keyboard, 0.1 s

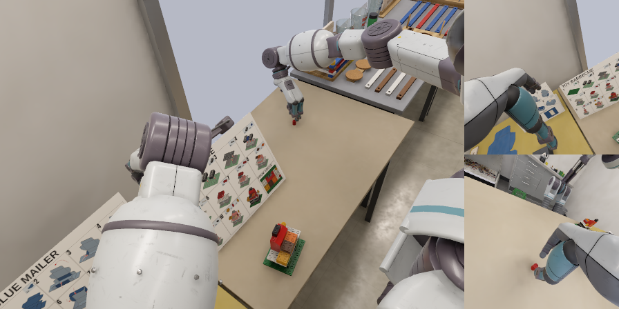R 141 995 1105, 2 100 -4, 34 -5 -94, 15, tips 21 33 153, 23 82 155, 9 54 93. L -195 547 409, -1 100 0, 77 0 -64, 119, tips 22 14 152, 30 -130 154, 6 -130 154. Base. Camera 1052, -9 74 67, 99 12 0

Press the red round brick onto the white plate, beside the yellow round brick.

R> f4
